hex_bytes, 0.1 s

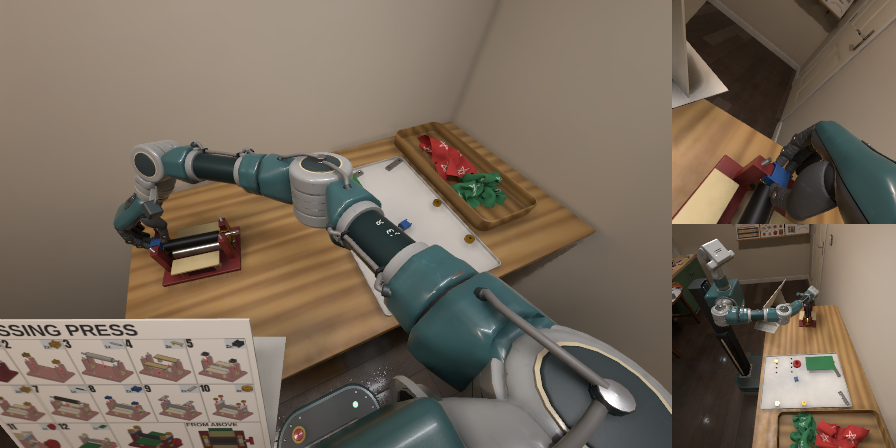R -427 485 328, -3 100 -2, -95 -3 -32, 19, tips 15 32 124, 21 66 126, 3 65 126, -11 71 123, -26 77 110. Base. Head -23 52. Camera 1385, 0 79 61, 100 0 0

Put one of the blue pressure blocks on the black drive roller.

800800800800800800C0F80080080080080F8017FF81A8037FF81E800803812800800800800800800
